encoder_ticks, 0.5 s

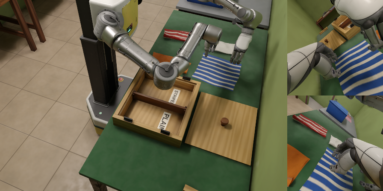R joints 70 37 -58 108 84 -65 -6, 586 46 127, 0 0 -100, 7 100 0, 30, tips 15 28 134, 25 74 135, 7 74 135, -11 75 132. L joints 81 35 -63 66 113 -70 -52, 741 46 128, 0 -1 -100, 7 100 -1, 34, tips 15 -26 134, 25 -76 135, 7 -76 135, -11 -77 131. Torso joints 627. Base. Camera 623 -1118 1064, -22 59 -77, 93 36 1
2844,2472,1392,3281,3009,1308,1982,30,15,28,134,25,74,135,7,74,135,-11,75,132,2970,2443,1328,2796,3329,1246,1458,34,15,-26,134,25,-76,135,7,-76,135,-11,-77,131,627,0,0,2048

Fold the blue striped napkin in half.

2823,2451,1372,3262,2977,1326,1977,63,12,10,134,25,91,135,7,91,135,-11,92,131,2950,2417,1330,2760,3317,1249,1426,68,11,-7,134,25,-94,135,7,-94,135,-11,-94,131,627,0,0,2048
